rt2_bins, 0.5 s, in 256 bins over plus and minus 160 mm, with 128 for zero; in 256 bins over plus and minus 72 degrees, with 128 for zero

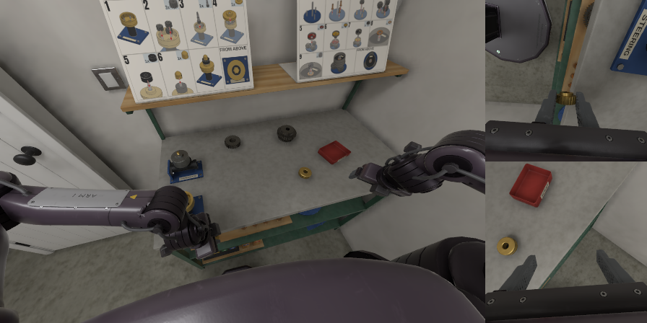R 317 -485 1036, 35 -35 -87, -70 -71 0, 92. L 289 44 917, 16 -22 -96, 98 16 12, 28. Base. Head -12 51. Camera 128 -18 1498, 61 -13 -78, -21 -98 0

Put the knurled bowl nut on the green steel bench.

0 128 128 128 128 128 128 42 150 63 129 108 127 136 219 128 128 128 128 128
